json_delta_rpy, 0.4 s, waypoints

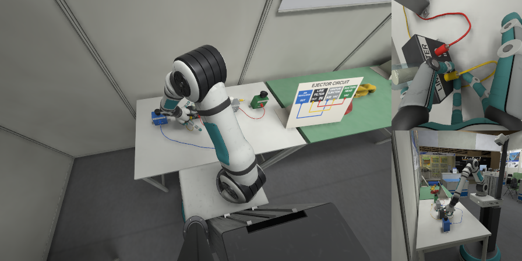R 530 94 48, 22 -52 -83, -6 84 -54, 27, tips 0 -21 146, 107 -35 134, 13 17 147, -12 18 146, -111 -36 131. Base. Camera 8 174 776, 50 -11 -86, -21 -98 0

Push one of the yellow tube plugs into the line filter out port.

{"arm": {"position": {"x": 0.0, "y": 1.2, "z": 3.5}, "rotation": {"roll": -0.1, "pitch": 0.0, "yaw": 0.0}, "grip": 0.18, "thumb": {"thumb_x": 0.0, "thumb_y": 0.0, "thumb_z": 0.3}, "index": {"index_x": 5.0, "index_y": -2.0, "index_z": -4.0}, "middle": {"middle_x": 0.2, "middle_y": 0.5, "middle_z": -0.5}, "ring": {"ring_x": -3.5, "ring_y": 0.0, "ring_z": 1.0}, "little": {"little_x": -2.0, "little_y": -0.6, "little_z": -2.2}}}
